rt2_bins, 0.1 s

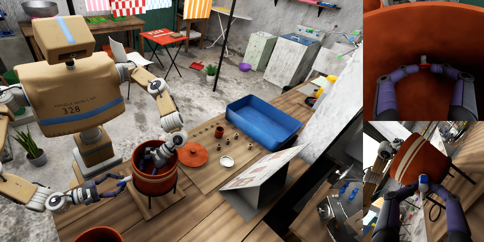R 507 -9 179, 23 97 7, 54 -7 -84, 14, tips 0 -15 145, 0 15 146. L 525 68 181, -16 -69 -71, -97 22 0, 20, tips 0 20 130, 0 -17 131. Base. Camera 970 -132 907, -57 50 -65, 60 79 9

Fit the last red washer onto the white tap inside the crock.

0 128 128 128 128 128 128 255 128 128 128 128 128 128 128 126 128 125 128 128 243 128 128 128 128 128 128 128 128 128
